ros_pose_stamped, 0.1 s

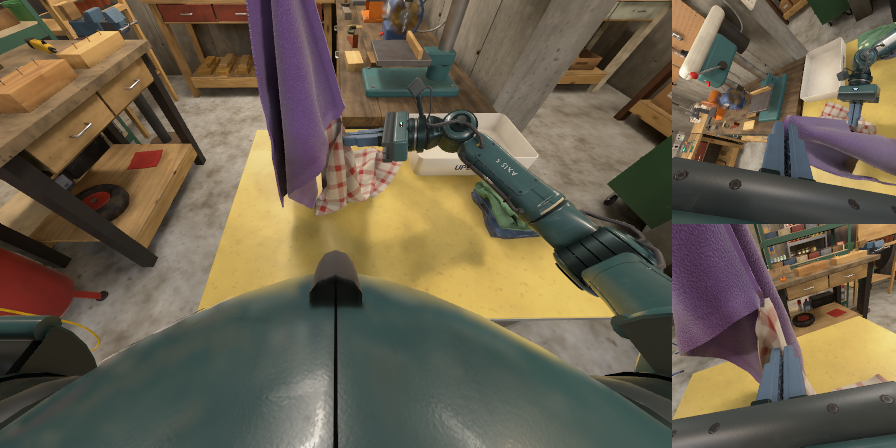R 540 -30 1028, 19 96 -20, 98 -20 0, 2. L 497 89 1369, 61 -63 -48, -62 -1 -79, 3. Base. Head 0 54. Camera 102 0 1323, 58 0 -81, 0 -100 0
right_pose: {position: {x: 0.5404, y: -0.0305, z: 1.0284}, orientation: {x: -0.601, y: -0.490, z: -0.488, w: 0.400}}
right_gripper: {position: 0.0023}
left_pose: {position: {x: 0.4972, y: 0.0890, z: 1.3693}, orientation: {x: -0.497, y: 0.701, z: -0.505, w: 0.077}}
left_gripper: {position: 0.0029}
base: {forward: 0.0000, left: 0.0000, turn_left: 0.000}
head: {pan: -0.001, tilt: 0.948}

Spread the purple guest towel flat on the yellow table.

right_pose: {position: {x: 0.5407, y: -0.0316, z: 1.0249}, orientation: {x: -0.607, y: -0.491, z: -0.483, w: 0.397}}
right_gripper: {position: 0.0000}
left_pose: {position: {x: 0.4963, y: 0.0900, z: 1.3716}, orientation: {x: -0.497, y: 0.699, z: -0.510, w: 0.076}}
left_gripper: {position: 0.0003}
base: {forward: 0.0000, left: -0.0001, turn_left: 0.000}
head: {pan: -0.001, tilt: 0.947}
